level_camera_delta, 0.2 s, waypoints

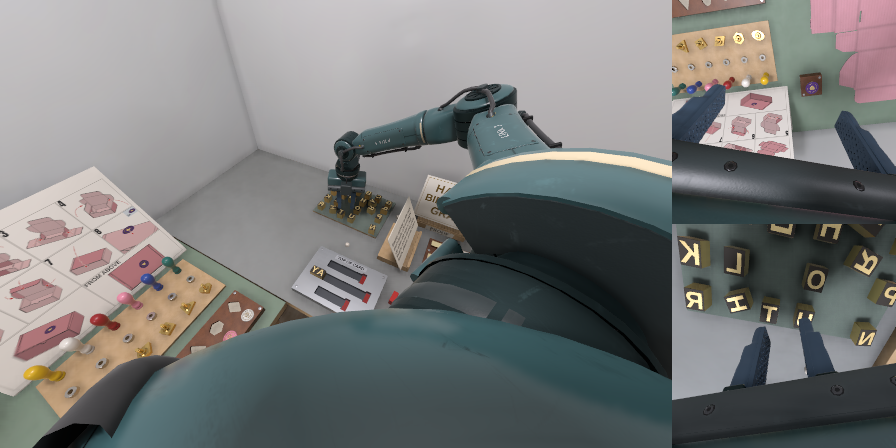R 33 517 535, 0 100 -1, 99 0 -10, 30. L -561 193 -31, 0 100 0, -75 0 -66, 110. Base. Head -41 49. Camera 593, 0 75 66, 100 0 0

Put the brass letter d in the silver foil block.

R517500552501530500500 B500500500
